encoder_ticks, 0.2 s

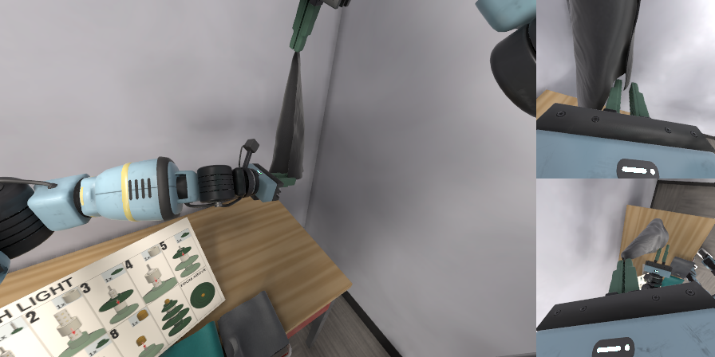R joints 139 13 -81 48 -80 100 85, 547 -110 1473, 45 18 -88, -59 -67 -44, 2. L joints 102 24 -95 103 -139 22 54, 514 -105 1169, 46 -83 -31, -87 -49 0, 15. Torso joints 508. Base. Head -6 34. Camera 114 -9 1451, 82 -8 -57, -10 -100 0
3629,2197,1127,2599,1133,3188,3017,2,3210,2325,964,3221,463,2298,2660,15,508,0,0,2048,1984,2440

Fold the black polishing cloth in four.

3629,2197,1127,2599,1133,3187,3018,0,3210,2326,964,3222,463,2298,2660,15,508,0,0,2048,1984,2440
